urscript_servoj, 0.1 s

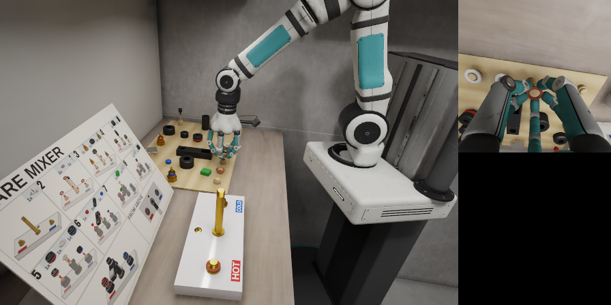R joints 20 8 126 0 45 -49, 441 -139 57, 1 0 -100, 88 48 0, 24, tips 0 -20 146, 19 -7 146, 12 17 146, -12 17 146, -19 -7 146. Torso joints 583. Base. Camera 577 654 501, -17 -86 -48, -99 15 7
servoj([0.3514, 0.1398, 2.2075, 0.0021, 0.7878, -0.8504])
rq_move(216)
set_thumb([0.000, -0.020, 0.146])
set_index([0.019, -0.007, 0.146])
set_middle([0.012, 0.017, 0.146])
set_ring([-0.012, 0.017, 0.146])
set_little([-0.019, -0.007, 0.146])
set_torso([0.583])
set_base([0.000, 0.000, 0.0000])

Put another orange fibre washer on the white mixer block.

servoj([0.2491, 0.0794, 2.2012, 0.0021, 0.8567, -0.7482])
rq_move(240)
set_thumb([0.000, -0.011, 0.142])
set_index([0.008, -0.003, 0.140])
set_middle([0.004, 0.006, 0.140])
set_ring([-0.005, 0.006, 0.139])
set_little([-0.009, -0.003, 0.140])
